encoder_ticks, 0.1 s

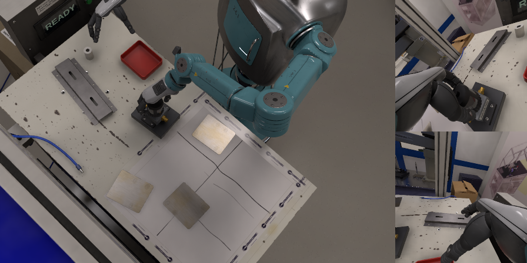R joints 78 48 -59 117 55 -77 84, 536 -138 183, 9 47 -88, 98 -20 0, 96, tips 15 -12 123, 21 106 124, 4 106 125. L joints 120 31 -117 114 63 -64 90, 514 106 113, 0 1 -100, -100 4 0, 61, tips 15 -9 125, 21 -85 126, 4 -85 125. Torso joints 308. Base. Camera 732 593 1324, -23 -27 -94, -88 48 8
2941,2590,1379,3383,2679,1170,3009,96,15,-12,123,21,106,124,4,106,125,3411,2397,721,3343,2763,1314,3069,61,15,-9,125,21,-85,126,4,-85,125,308,0,0,2048

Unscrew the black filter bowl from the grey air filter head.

2942,2591,1380,3384,2680,1168,3010,96,15,-12,123,21,106,124,4,106,125,3415,2472,704,3328,2835,1513,2724,60,15,-9,125,21,-85,126,4,-85,126,308,0,0,2048
